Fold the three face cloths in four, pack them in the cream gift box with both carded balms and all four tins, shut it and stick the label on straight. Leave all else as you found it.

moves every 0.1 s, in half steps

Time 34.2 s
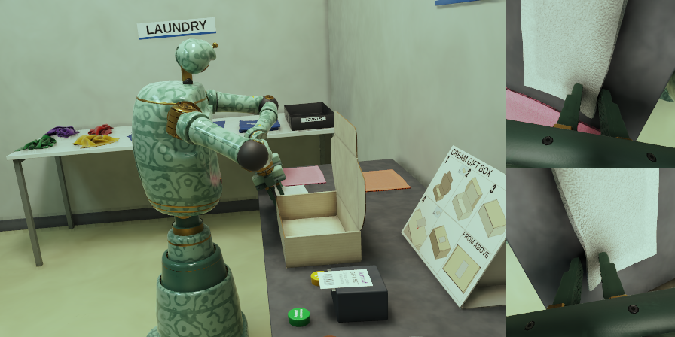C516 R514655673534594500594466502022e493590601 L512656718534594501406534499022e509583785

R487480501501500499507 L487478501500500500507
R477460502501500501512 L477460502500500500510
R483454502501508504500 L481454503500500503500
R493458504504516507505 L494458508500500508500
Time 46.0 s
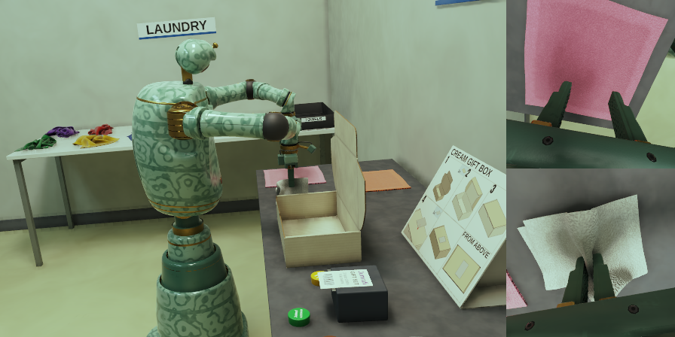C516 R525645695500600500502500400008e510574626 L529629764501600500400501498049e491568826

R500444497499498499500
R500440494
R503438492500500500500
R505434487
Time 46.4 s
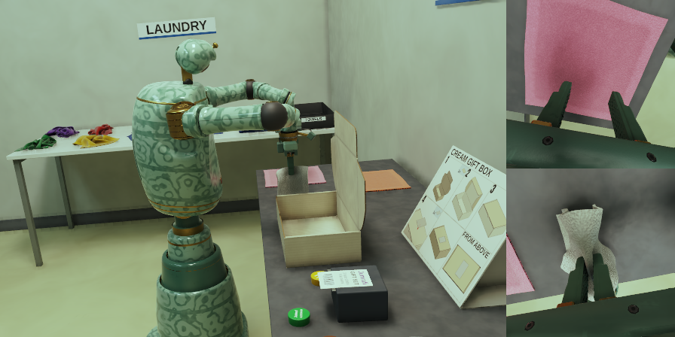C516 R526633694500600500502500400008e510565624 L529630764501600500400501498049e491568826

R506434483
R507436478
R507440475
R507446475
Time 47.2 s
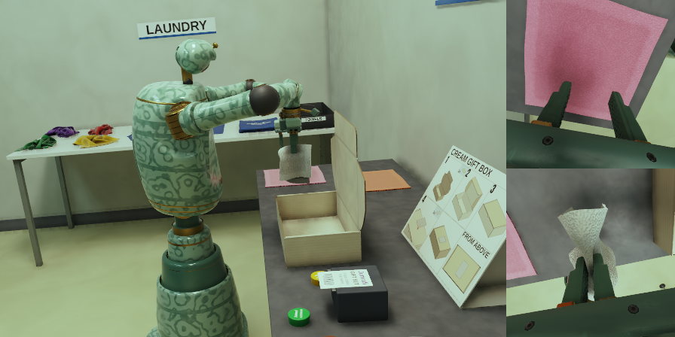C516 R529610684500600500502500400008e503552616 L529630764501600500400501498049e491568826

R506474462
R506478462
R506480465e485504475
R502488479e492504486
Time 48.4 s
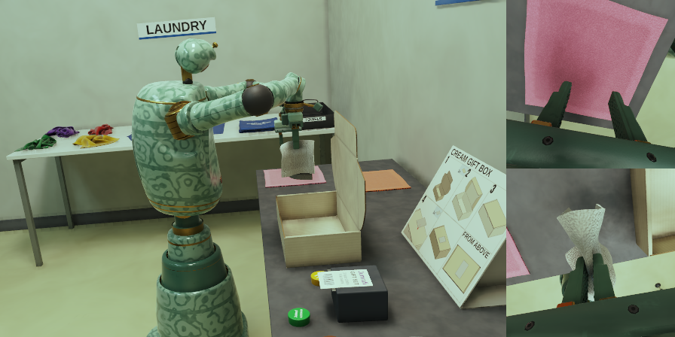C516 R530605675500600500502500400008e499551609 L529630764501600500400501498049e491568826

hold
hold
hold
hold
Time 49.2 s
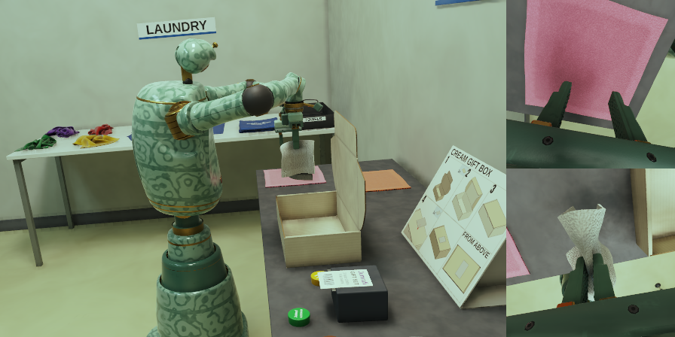C516 R530605675500600500502500400008e499551609 L529630764501600500400501498049e491568826

hold
hold
hold
hold
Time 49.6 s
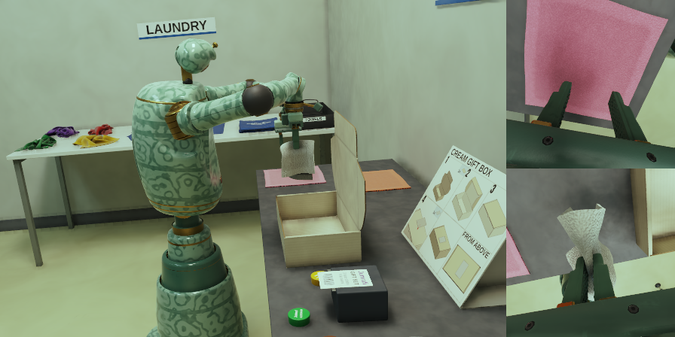C516 R530605675500600500502500400008e499551609 L529630764501600500400501498049e491568826

hold
hold
hold
hold
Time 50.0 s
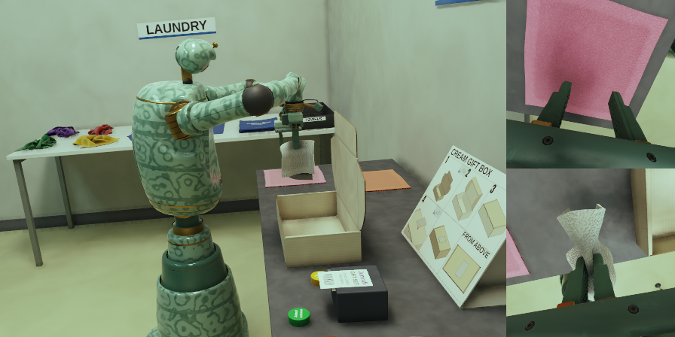C516 R530605675500600500502500400008e499551609 L529630764501600500400501498049e491568826

hold
hold
hold
hold
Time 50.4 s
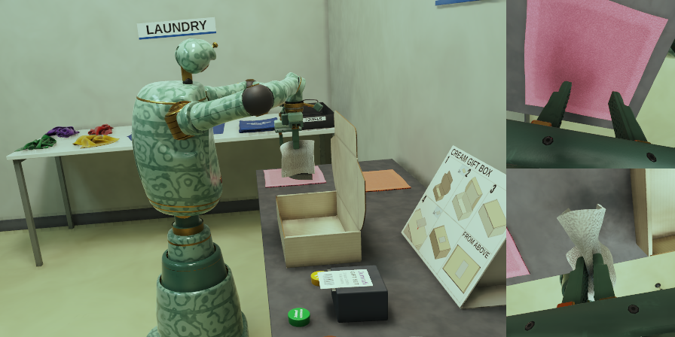C516 R530605675500600500502500400008e499551609 L529630764501600500400501498049e491568826

hold
hold
hold
R501496483503500500500
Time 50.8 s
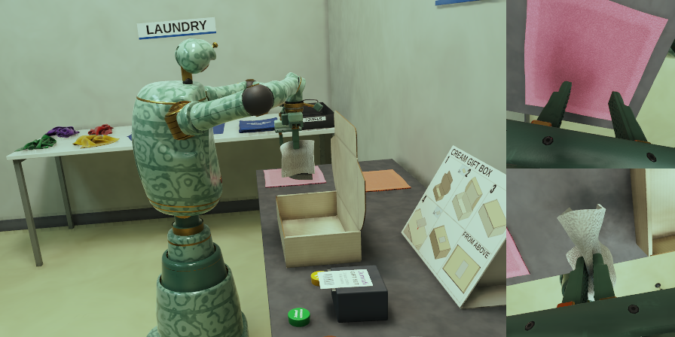C516 R530605675500600500502500400008e499551609 L529630764501600500400501498049e491568826

R503494465506500500500
R505494452506500500500
R505494449506500500500
R505496449506500500500
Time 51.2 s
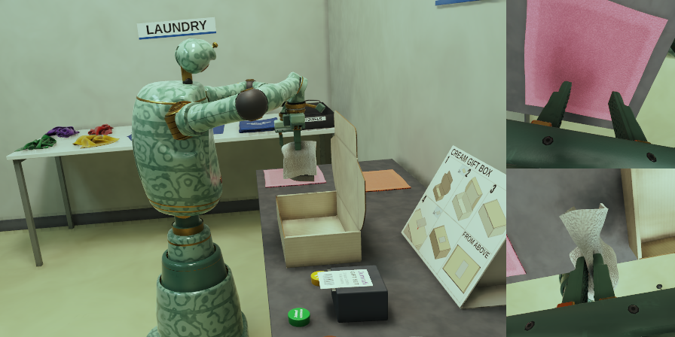C516 R531604666500600504502504400008e494553602 L529629764501600500400501498049e491568826

R505496449508500500500
R507496445508500500500
R507496439508500500500
R505498438511500500500
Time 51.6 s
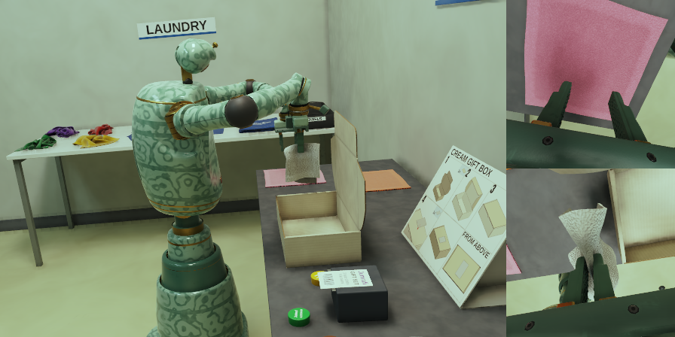C516 R533603654500599510502510401008e486556593 L529630764501600500400501498049e491568826

R507500437514500501500
R509506430517500501500
R509514427520500501500
R509520430523500501500
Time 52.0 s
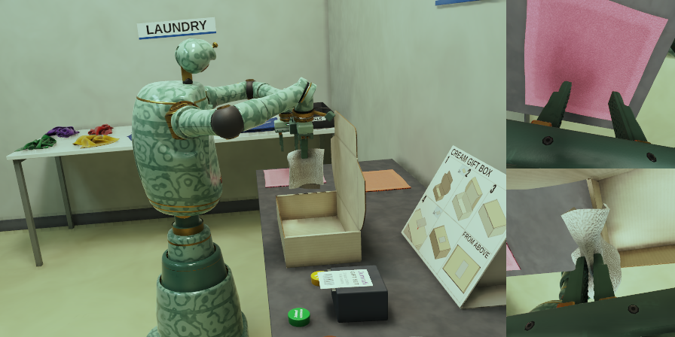C516 R535605640500598522502522403008e476562585 L529630764501600500400501498049e491568826

R505526438524502500500
R505530455524502500500
R504532472524500500500
R502536487525500501500
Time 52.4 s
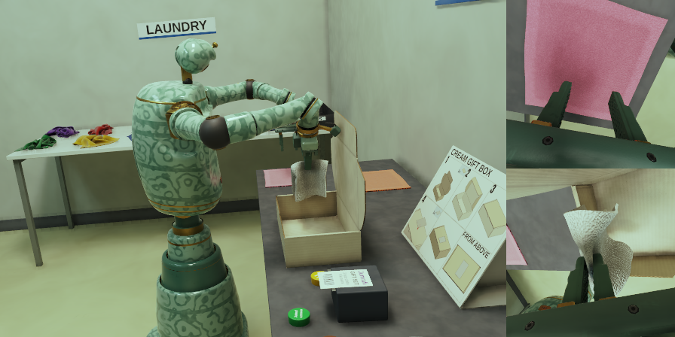C516 R536611629500592539502539408008e469567581 L529629764501600500400501498049e491568826

R500542494525500501500
R500546497523500501500
R501548499521500499500
R501550501521502499500
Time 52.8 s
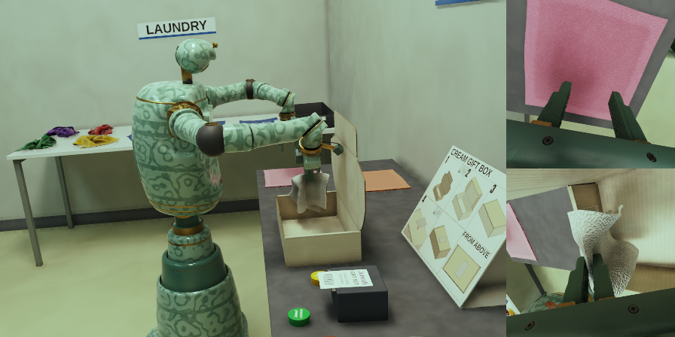C516 R536621628499584554502554416008e467572580 L529629764501600500400501498049e491568826

R500548503520502501500
R499530501511500500500
hold
hold
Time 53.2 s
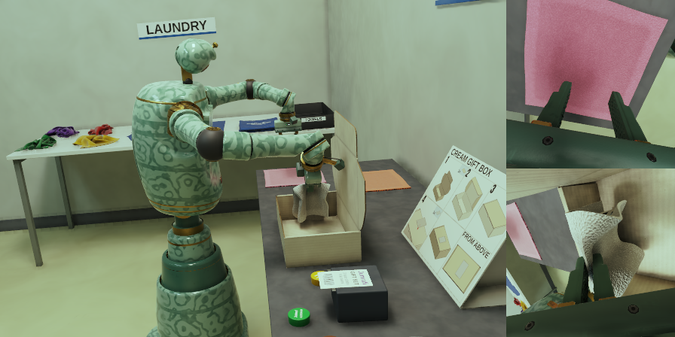C516 R537628629499579561502561421008e466574580 L529630764501600500400501498049e491568826

hold
hold
R499498499503500500500
hold
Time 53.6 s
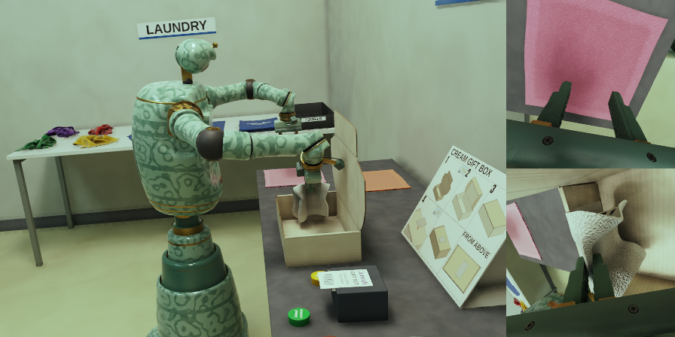C516 R537628629499579561502561421008e466574580 L529630764501600500400501498049e491568826

hold
hold
hold
hold
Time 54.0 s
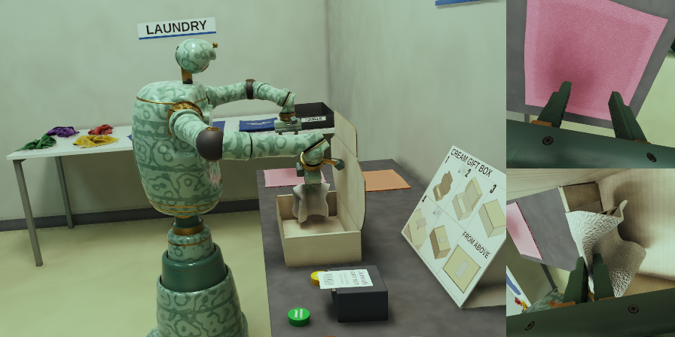C516 R537628629499579562502562421008e466574580 L529630764501600500400501498049e491568826

hold
hold
R497508500
R496518498
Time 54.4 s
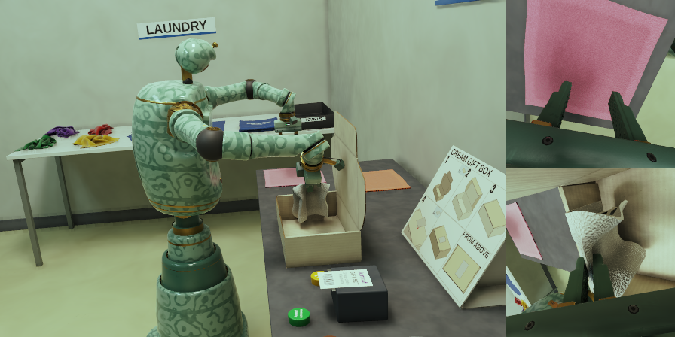C516 R536628629499579562502562421008e466575580 L529630764501600500400501498049e491568826

R494522497
R496520496
R498516491
R499514490
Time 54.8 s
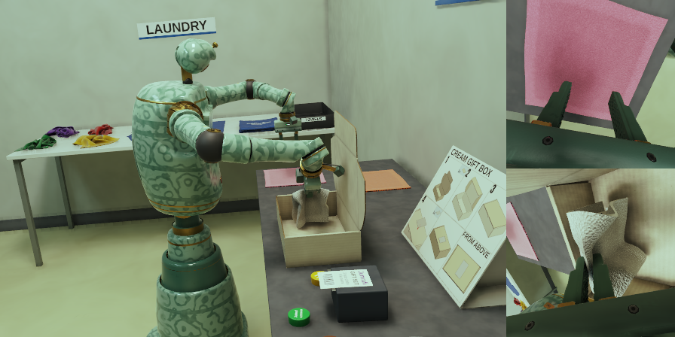C516 R536633627499579562502562421008e466576580 L529630764501600500400501498049e491568826

R499512484
R499512479
R500510473
R500508470
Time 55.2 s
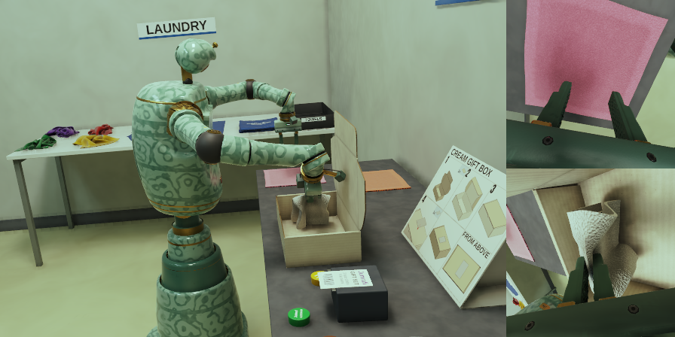C516 R536635623499579562502562421008e466576580 L529630764501600500400501498049e491568826

R500508467
R500510465
R500510465
R500510467
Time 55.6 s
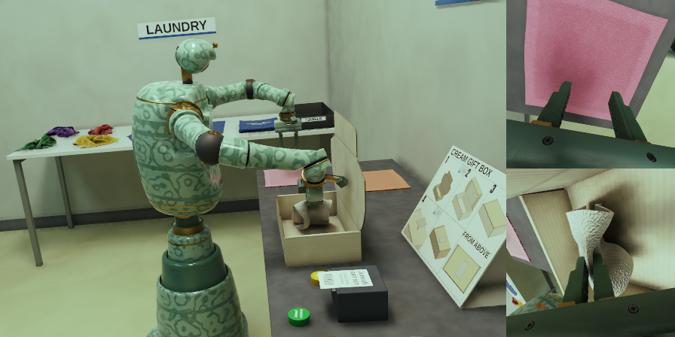C516 R536637616499579562502562421008e466577580 L529630764501600500400501498049e491568826

R500512473
R499516479
R498516480
R501516480
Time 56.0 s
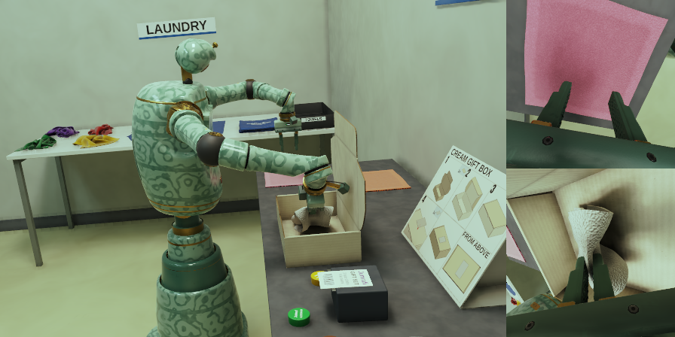C516 R536641611499579562502562421008e466578580 L529630764501600500400501498049e491568826

R501516483
R501516486
R498514486
R499512487
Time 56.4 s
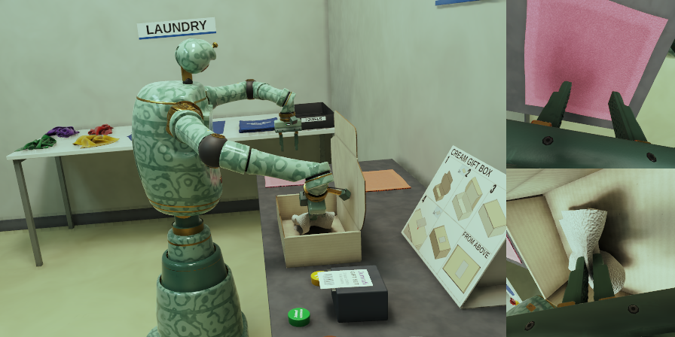C516 R536644607499579562502562421008e467580581 L529630764501600500400501498049e491568826

R499508493
R500504497
hold
hold
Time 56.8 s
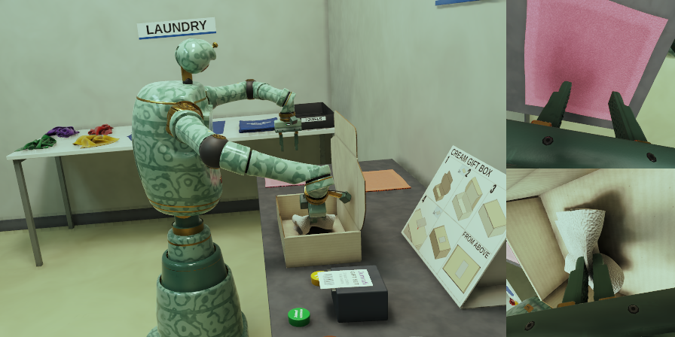C516 R536646606499579562502562421008e468580581 L529630764501600500400501498049e491568826

hold
R499506496497500500500
R499512490
R498518486496500501500
R499522484494500500500
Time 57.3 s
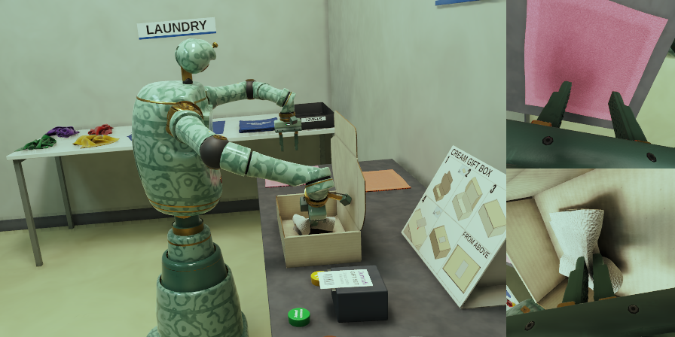C516 R536648604499580560501560420008e468581582 L529630764501600500400501498049e491568826

R501524486492500500500
R499524487492500500500
R499524490492500500500
R499520493492500500500
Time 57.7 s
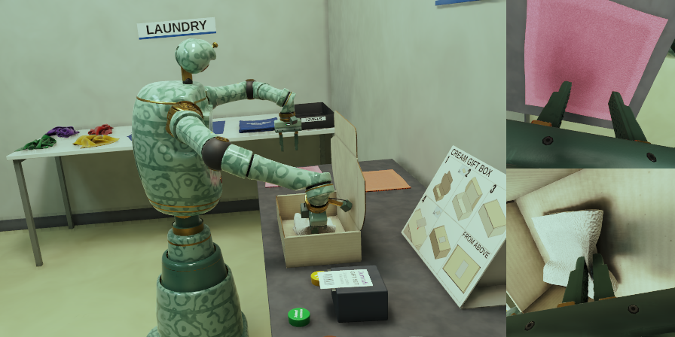C516 R536653602499583555502555417008e469582582 L529630764501600500400501498049e491568826

R500512497
R499504499497500500500
hold
hold
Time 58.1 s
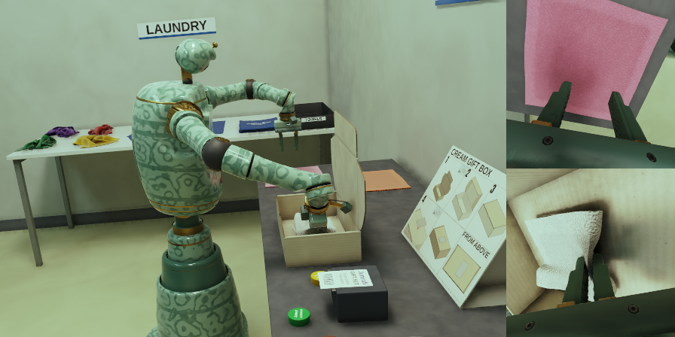C516 R536655601499585553502553415008e469582582 L529630764501600500400501498049e491568826

R500500500500500500505
R501500499500500500518
hold
R499498499
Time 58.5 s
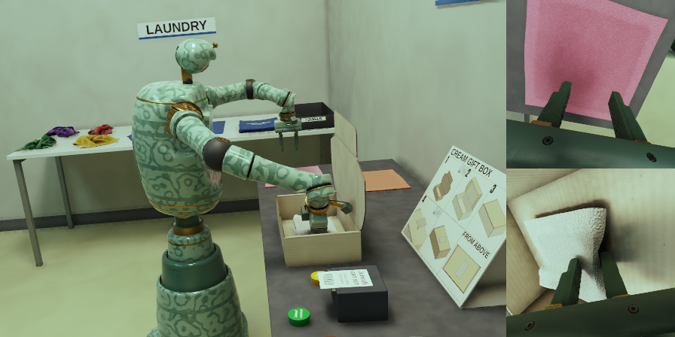C516 R536655601499585553502553415026e470583583 L529630764501600500400501498049e491568826

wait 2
R500498500
hold
R501496499500500500507
R499480490
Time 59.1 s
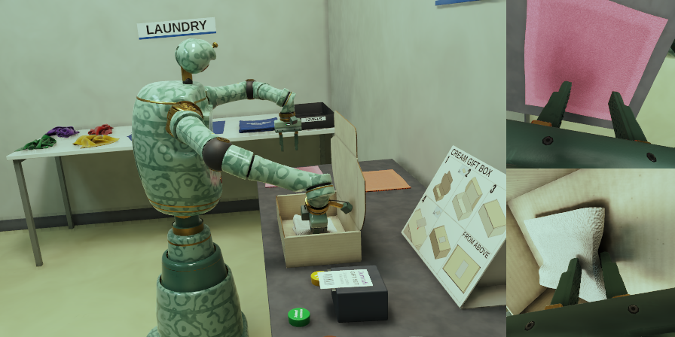C516 R536655600499585553502553415026e470582583 L529630764501600500400501498049e491568826

R499462482497500500514
R496448484492500500500e486470488
R496442496485500498507
R493436510477500499500
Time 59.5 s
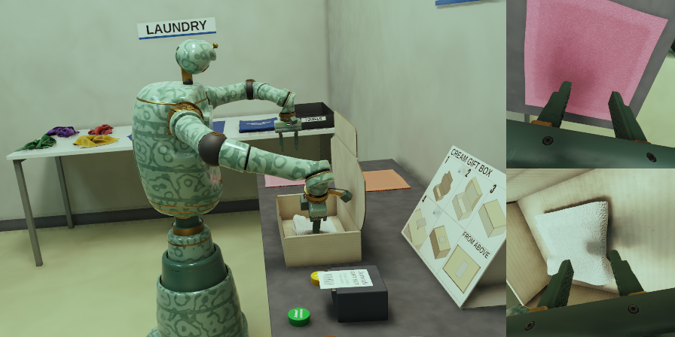C516 R536645598499588548502548412047e467577580 L529630764501600500400501498049e491569826

R489432521473500500505
R487436531472496499500
R486444538473492497503
R484452545476488498500
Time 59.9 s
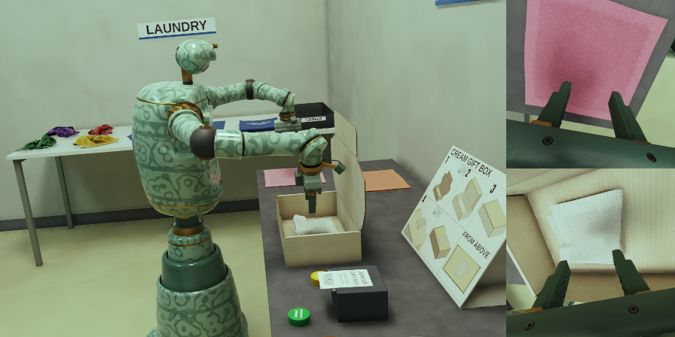C516 R534632604500596530504530405055e462572578 L529629764501600500400501498049e491569826

R481458550479486498503
R481466553480486496500
R481472556483486496500
R484478556485488498500
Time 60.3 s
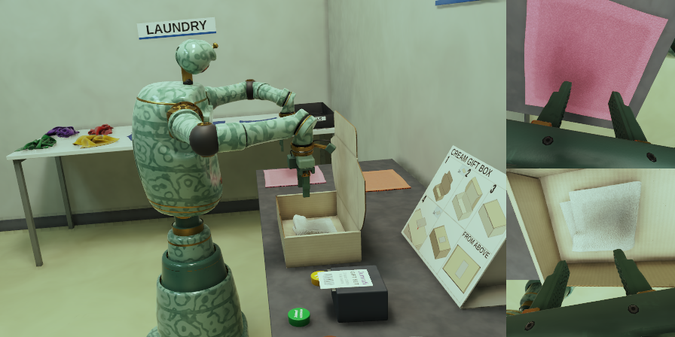C516 R530624615500599515514515402058e463570578 L529630764501600500400501498049e491569826

R485484552486490499500
R489492532492494500500
R494498511497498500503
hold
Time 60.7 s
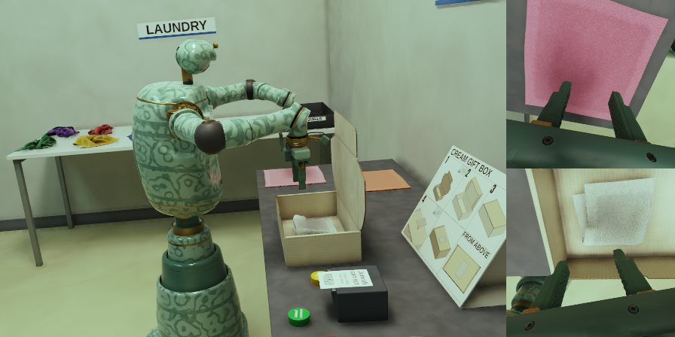C516 R528622622500600508519507402059e466569580 L529630764501600500400501498049e491569826

hold
hold
hold
R499498525500490500500 L500500508
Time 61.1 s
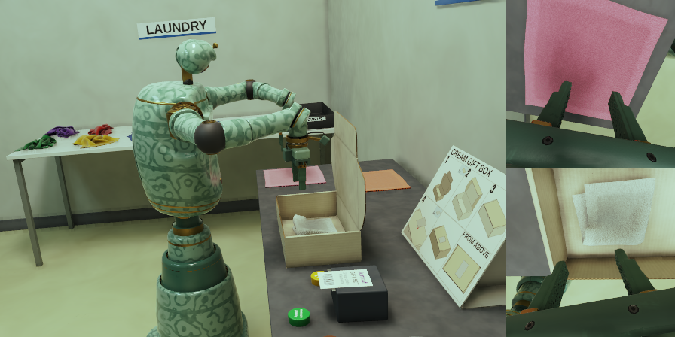C516 R528622622500600508519508402061e466569580 L529630764501600500400501498049e491569826

R498498551499482499497 L501500516
R499498564497478500500 L501502521
R497498565497476500496e542490522 L501502521
R497500568499474499500 L502502520501500501500
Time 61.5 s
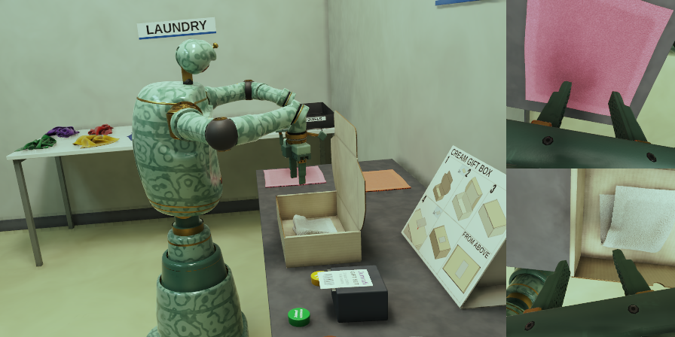C516 R528622636499600506536506407056e473569583 L529630768501600500400501498049e489569828

R498498572499474499500 L501500521
R498500578497472500500 L502502523
R499498582497470500497 L503500524
R499500588499470499500 L503502524499500501500
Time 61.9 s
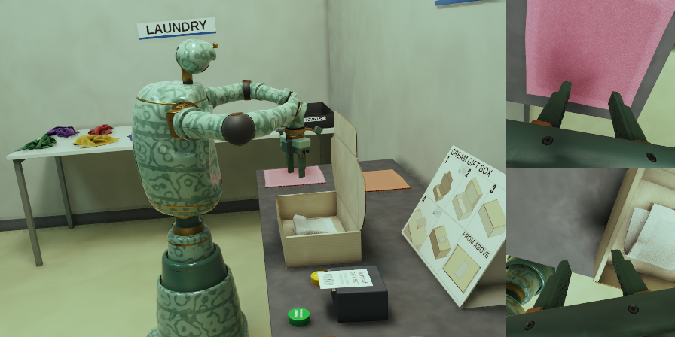C516 R528622653499600503555504416053e484567590 L530630773500600500400500498049e487569830

R500500592499468499500 L500502524
R500498598497466497500 L499502523
R500498600497464497497 L502500523
R500500603499464499500 L502500523
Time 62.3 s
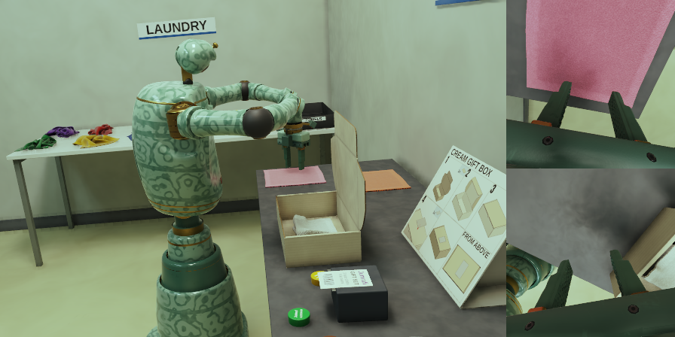C516 R528622674500600501574501433050e498567604 L531631778500600500400500498049e484570832

R500502606499464499500 L502502520
R501502605500464500500 L502502520
R503506606500464500500 L501502518
R503510603501466499500 L501500518
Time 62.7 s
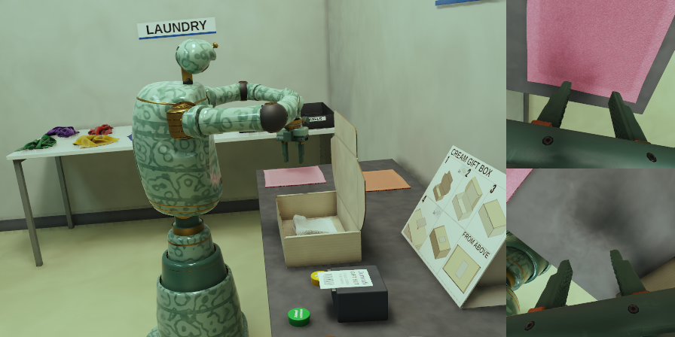C516 R528623696499600499589500454050e509567623 L531631782499600500400499498049e482571834

R506512601501468499500 L501500516
R507514597501468499500 L501500516
R506516592501470499500 L501502513
R505518588501472499500e508530585 L501502513
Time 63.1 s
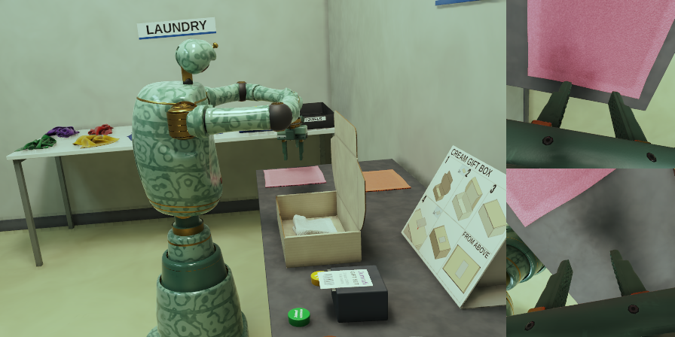C516 R530626717499600499597500476050e514570643 L531632785499600500400499498049e480571836

R506518584501472499500 L501500510
R507516578501474499500 L500500508
R508516574501476499500 L500500508
R508516571501478499500 L500500508
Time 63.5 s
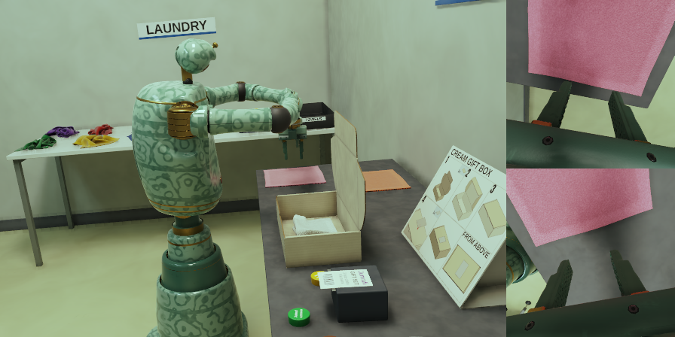C516 R531630733499600499600500494050e514576661 L532632787499600500400499498049e479571836

R506516565500480500500 L500500506
R504510540500488500500 L500500503
R504502513501496499500
R503498497
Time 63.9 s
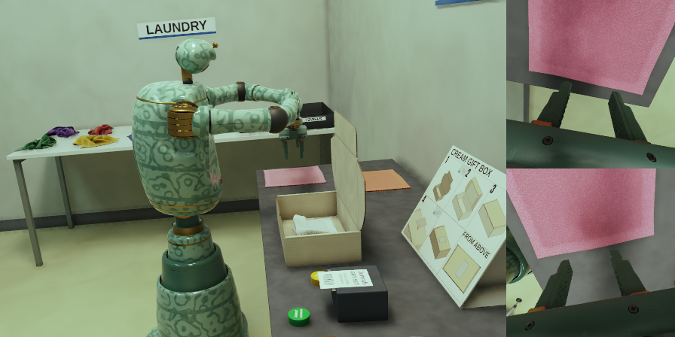C516 R532632741499600499600501502050e512578671 L532632788499600500400499498049e479571837

hold
hold
hold
R501520501 L499520501
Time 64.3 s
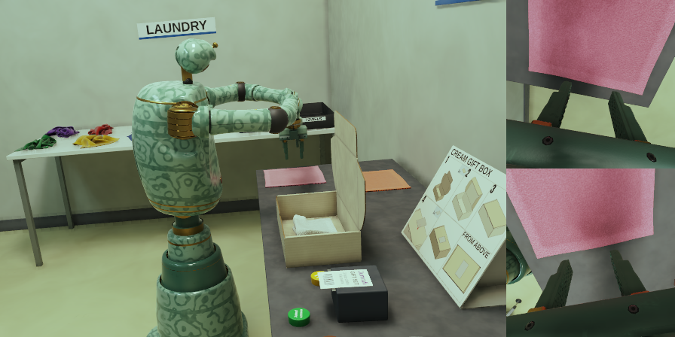C516 R532632741500600500600500502050e512578670 L532632788500600500400500498049e479571837

R501540504 L499540499
R501556507 L499556499
R503562506 L500562500
R500566506 L499566501
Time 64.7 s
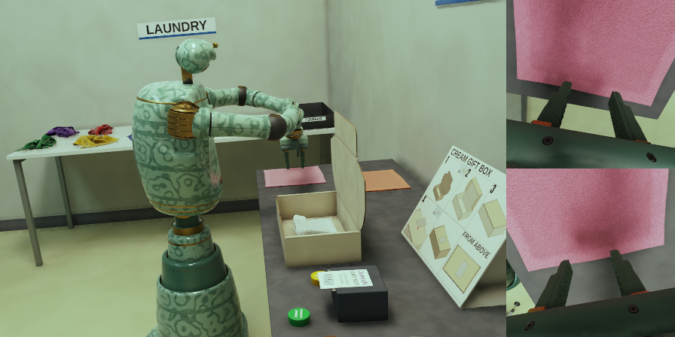C516 R532645742499600499600501502050e511585672 L532645788499600500400499499049e479576836

R500564506 L499564501
R500558506501500499500 L500558500
R500548506 L499548499
R500528503 L499528499500498497500
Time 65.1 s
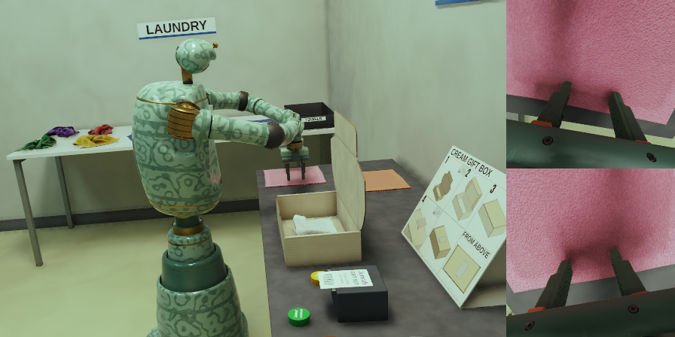C516 R533656743500600500600500502050e508592675 L532657788499600500400499498049e480582835

hold
hold
hold
hold
R500502500 L500502500
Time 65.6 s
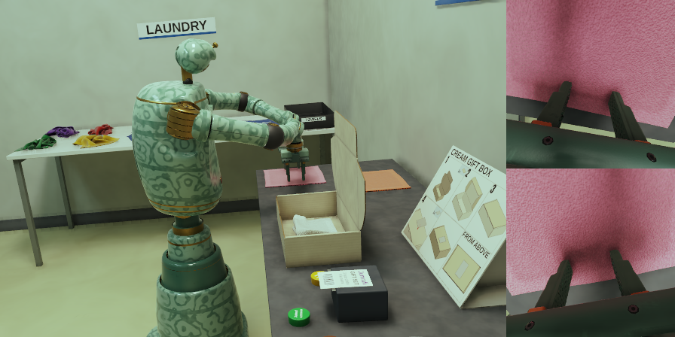C516 R533656743500600500600500502050e508593675 L532657788500600500400500498049e480583835

R499504501 L500504500
R497504500 L499504499
R499504499 L499504499
R500504500 L499504499
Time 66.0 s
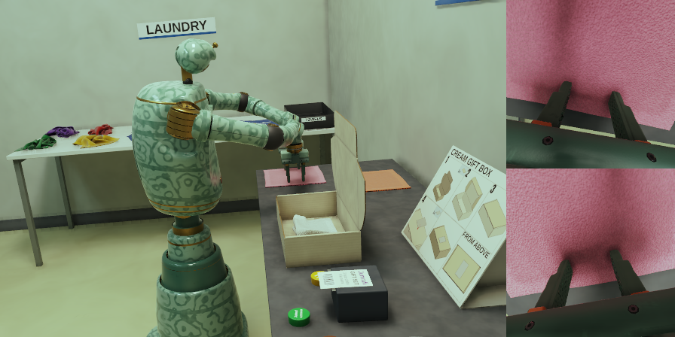C516 R533658743500600500600500502050e508594675 L532658788500600500400500498049e480584835

R500504500 L500504500
R500504500 L499506501
R499506499 L497506500
R499506499 L500506500
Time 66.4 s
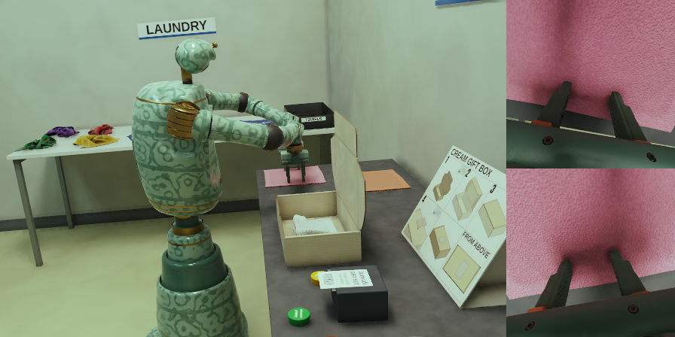C516 R533658743500600500600500502050e508594675 L532659788501600500400501498049e480584834

hold
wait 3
R500504500500500500492 L499504501500500500493
hold
hold
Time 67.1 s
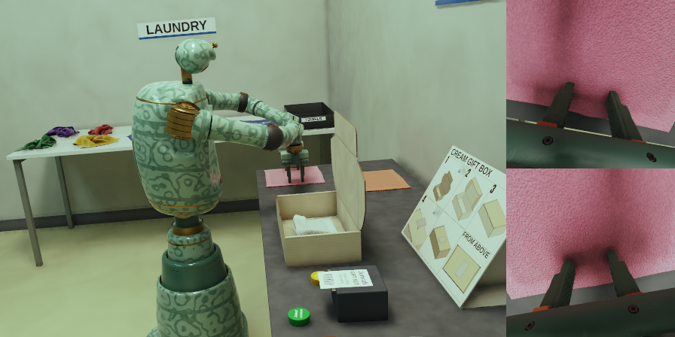C516 R533658743501600500600499502042e508594675 L532659788501600500400501498042e480584834

R499506499
R499506499499500501495 L500506500501500501494
R499504499
R501504499500500500493 L497504500499500501494
